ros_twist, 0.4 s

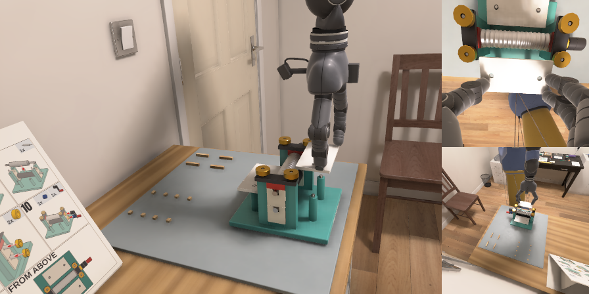R 627 -9 158, 0 -1 -100, -38 -92 1, 86, tips 0 -52 176, 15 56 178, -15 56 178. Camera 777 612 429, 7 -92 -38, -100 -4 -8

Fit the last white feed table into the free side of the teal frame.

twist: {linear: {x: -0.003, y: -0.001, z: -0.091}, angular: {x: 0.00, y: 0.00, z: 0.00}}
gripper: {position: 0.071}
thumb: {thumb_x: 0.000, thumb_y: 0.000, thumb_z: 0.000}
index: {index_x: 0.000, index_y: 0.000, index_z: 0.000}
middle: {middle_x: 0.000, middle_y: 0.000, middle_z: 0.000}
